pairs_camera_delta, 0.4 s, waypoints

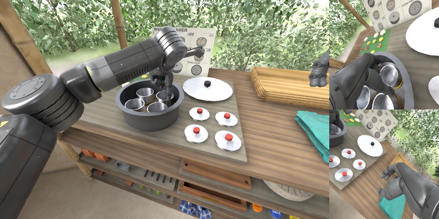R 348 -49 272, 2 78 62, 6 -62 78, 33, tips 15 23 124, 23 71 125, 7 71 125, -10 40 66, -21 39 59. L 2 -77 541, 2 78 63, 30 59 -75, 62, tips 15 5 124, 15 -99 125, 6 -44 74, -10 -40 66, -21 -39 59. Base. Camera 381, -1 -78 -63

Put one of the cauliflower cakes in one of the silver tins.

R: position x=+0 y=+0 z=+0 rotation rx=+0.5 ry=-0.1 rz=+0.1 grip=+1 thumb thumb_x=+0 thumb_y=+0 thumb_z=+0 index index_x=+1 index_y=+0 index_z=+1 middle middle_x=+0 middle_y=+0 middle_z=+1 ring ring_x=+0 ring_y=-1 ring_z=+0 little little_x=-1 little_y=+0 little_z=+0 | L: position x=-29 y=-59 z=-16 rotation rx=+0.2 ry=+0.0 rz=+0.3 grip=+1 thumb thumb_x=+0 thumb_y=+1 thumb_z=+0 index index_x=+0 index_y=+0 index_z=+0 middle middle_x=+0 middle_y=+0 middle_z=+0 little little_x=+0 little_y=+1 little_z=+1
